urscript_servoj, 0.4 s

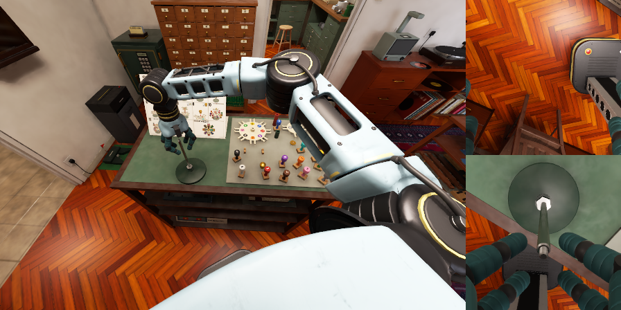R joints 101 12 -106 72 105 -80 141, 528 -25 199, 0 0 -100, 10 -99 0, 24, tips 19 -20 131, 19 20 131, -19 20 132, -19 -20 131. L joints 37 130 -21 113 -53 97 -85, 292 451 398, 0 0 -100, 0 -100 0, 112, tips 19 66 131, 19 -66 131, -19 -66 131, -19 66 131. Torso joints 749. Base. Head -26 52. Camera 120 -30 621, 55 -27 -79, -44 -90 0
servoj([1.7651, 0.2100, -1.8469, 1.2595, 1.8247, -1.4041, 2.4689]) # right
rq_move(200) # right
set_thumb([0.019, -0.020, 0.131]) # right
set_index([0.019, 0.020, 0.131]) # right
set_middle([-0.019, 0.020, 0.132]) # right
set_ring([-0.019, -0.020, 0.131]) # right
servoj([0.6533, 2.2625, -0.3658, 1.9747, -0.9211, 1.6955, -1.4797]) # left
rq_move(0) # left
set_thumb([0.019, 0.066, 0.131]) # left
set_index([0.019, -0.066, 0.131]) # left
set_middle([-0.019, -0.066, 0.131]) # left
set_ring([-0.019, 0.066, 0.131]) # left
set_torso([0.749])
set_base([0.000, 0.000, 0.0000])
set_head([-0.4512, 0.9158])

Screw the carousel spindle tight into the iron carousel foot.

servoj([1.7230, 0.2396, -1.7957, 1.2316, 1.7774, -1.4412, 1.4439]) # right
rq_move(199) # right
servoj([0.6535, 2.2621, -0.3670, 1.9750, -0.9220, 1.6947, -1.4800]) # left
set_base([0.000, 0.000, -0.0002])
